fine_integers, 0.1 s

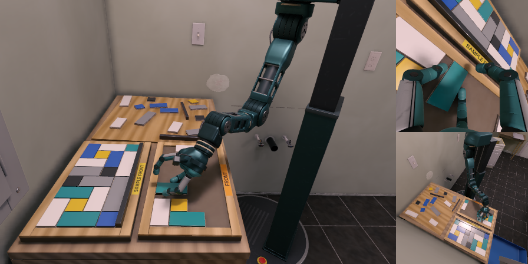R 221 569 55, 61 34 -72, 65 -73 20, 64, tips 0 -41 153, 34 20 152, -35 20 153. Base. Camera -156 1027 565, 45 -75 -49, -84 -54 6
22076,56850,5522,-26109,-11166,-11415,6444,0,-4145,15267,3427,1978,15187,-3512,2027,15259,0,0,0

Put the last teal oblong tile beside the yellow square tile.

21240,58095,5537,-26087,-11177,-11455,6422,0,-4102,15267,3370,1969,15144,-3439,2043,15254,-7,0,3
